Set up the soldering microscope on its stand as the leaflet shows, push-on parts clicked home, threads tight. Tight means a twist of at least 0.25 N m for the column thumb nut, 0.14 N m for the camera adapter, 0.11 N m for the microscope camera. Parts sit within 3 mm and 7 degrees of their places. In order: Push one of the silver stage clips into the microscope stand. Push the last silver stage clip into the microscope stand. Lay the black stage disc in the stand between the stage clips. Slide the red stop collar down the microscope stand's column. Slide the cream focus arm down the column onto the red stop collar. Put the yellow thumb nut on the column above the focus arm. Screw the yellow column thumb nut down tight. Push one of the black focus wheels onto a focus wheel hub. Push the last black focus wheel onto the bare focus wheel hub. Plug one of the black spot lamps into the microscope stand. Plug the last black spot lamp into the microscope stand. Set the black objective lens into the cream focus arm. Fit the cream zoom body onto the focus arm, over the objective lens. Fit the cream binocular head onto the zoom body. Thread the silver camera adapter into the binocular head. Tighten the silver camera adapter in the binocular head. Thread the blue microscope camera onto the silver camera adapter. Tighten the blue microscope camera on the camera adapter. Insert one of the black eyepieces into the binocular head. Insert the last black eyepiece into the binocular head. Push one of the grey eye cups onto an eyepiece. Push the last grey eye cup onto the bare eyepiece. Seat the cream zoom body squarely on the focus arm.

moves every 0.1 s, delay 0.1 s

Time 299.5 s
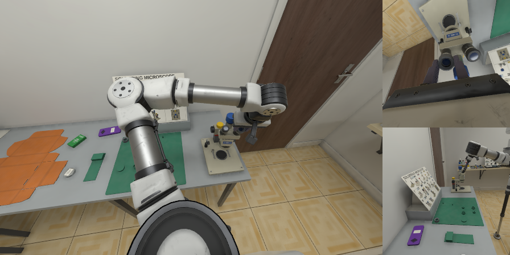C546 R554595344504590543400501507035e461546324

R499502500
R499500500e500503501
R499498499
R499497498
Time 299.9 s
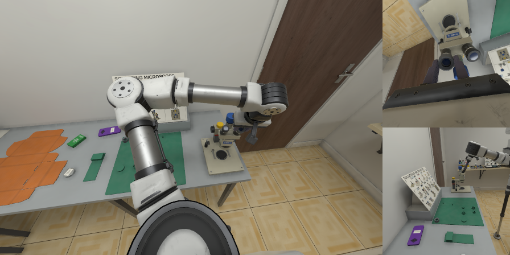C546 R553595344504591542400501507035e460546324

R499496498
R500497498
hold
hold
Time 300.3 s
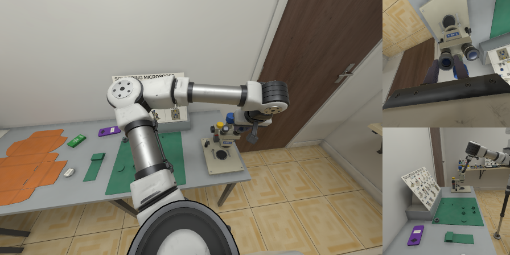C546 R553594343504591542400501507035e460545324

hold
R500502500
R500503501
R500504501
R500504501500500500510
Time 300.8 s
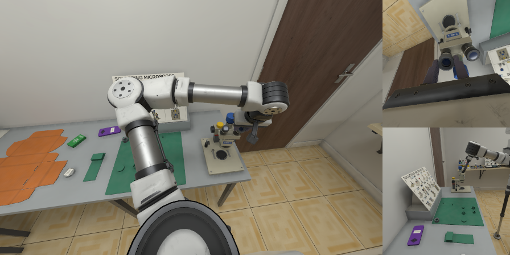C546 R553594344504591542400501507035e461546324

hold
hold
hold
hold
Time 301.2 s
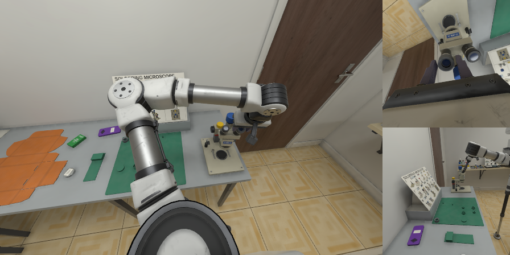C546 R554595344504590542400501507045e461546324

hold
R499490496
R499480492500499500511
R499472490499494498500
R499471492498489495500
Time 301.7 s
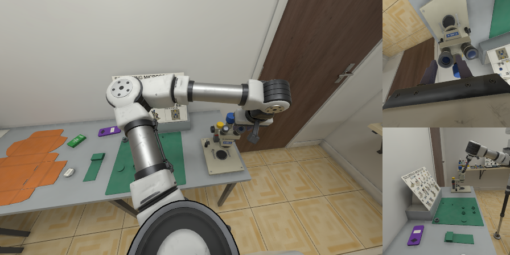C546 R553591342504591542400501506045e461544323

R496478497498486493500
R492488501498484493500
R485496504498479492500
R479501506498475490500
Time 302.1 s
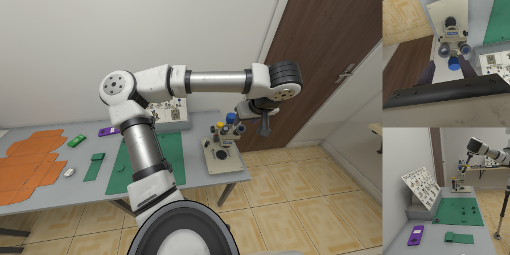C546 R551582340504591540401510487056e459540321

R473505507497471488500
R470508508496469487500e472514488
R468510509496469487500
R467511509497469488500
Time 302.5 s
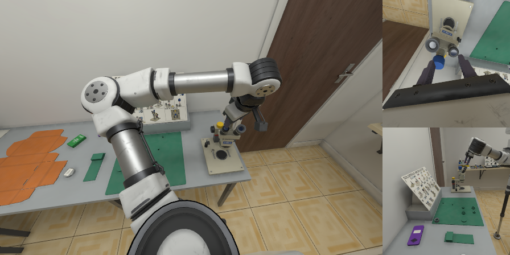C546 R541583343503593538418524449056e449543316

R466511509497468488500
R466511508497468489500
R465512509496468489500
R466512509496468489500
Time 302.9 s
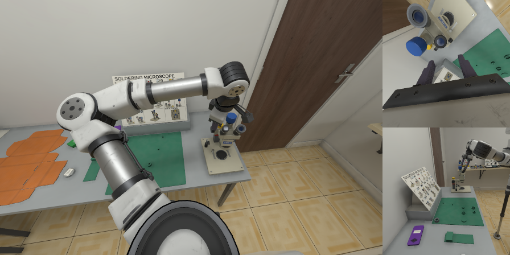C546 R527588347503594535455532417056e437549308

R466511509497467489500
R466511509497467490500
R466512508496468490500e481514480
R466512509496468491500e483513481
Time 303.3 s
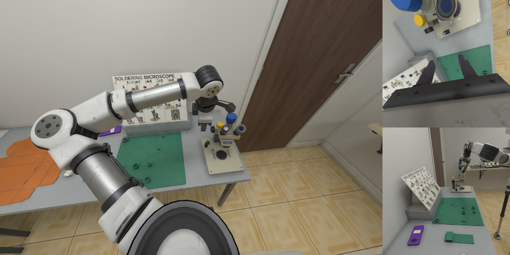C546 R512593351503595531504531405056e428553299

R466511509497467491500e485512481
R466511509497467491500
R466511509497467491500
R466511509497467492500
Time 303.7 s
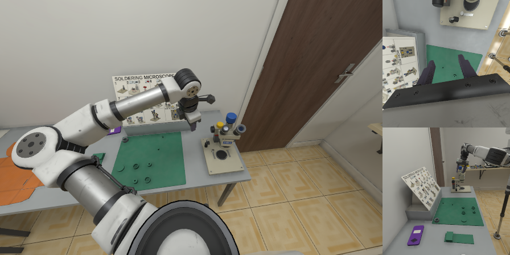C546 R497598355503596527551522417056e421559291

R466512509497467493500
R467512509497467493500
R467511509497467492500
R466511509497467493500
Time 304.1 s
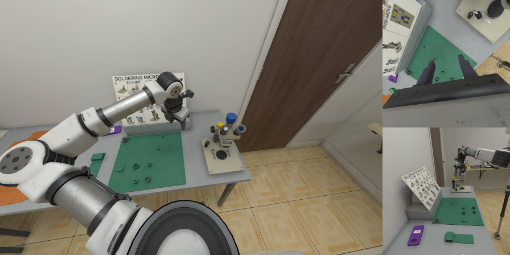C546 R483603359502597523586510450056e417562284

R466511509497467493500
R466511509497466494500
R466511509497466494500e496508492
R466511510497467494500e497508494
